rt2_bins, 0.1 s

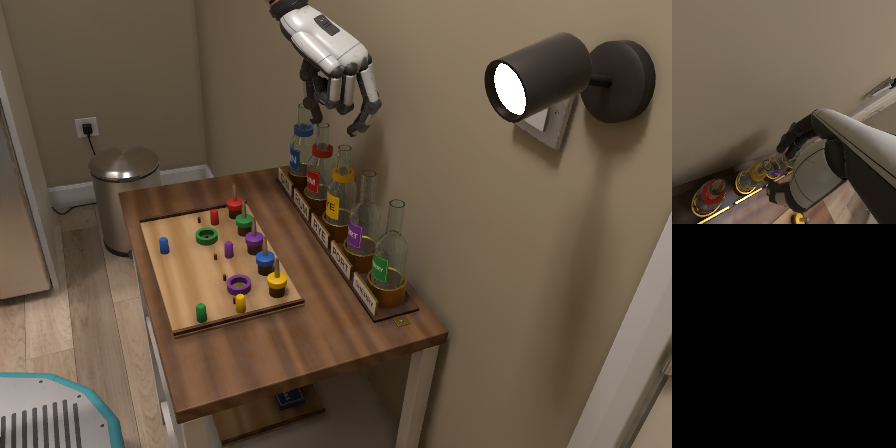R 774 -68 257, 2 1 -100, 66 -75 1, 54, tips 21 29 177, 34 104 178, 9 104 178, -14 57 94, -30 55 84. Base. Camera 364 -945 690, 36 75 -56, 91 -40 5

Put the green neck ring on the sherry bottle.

0 115 131 120 126 128 117 154 128 128 128 128 128 128 128 128 128 128 128 128 128 128 128 128 128 128
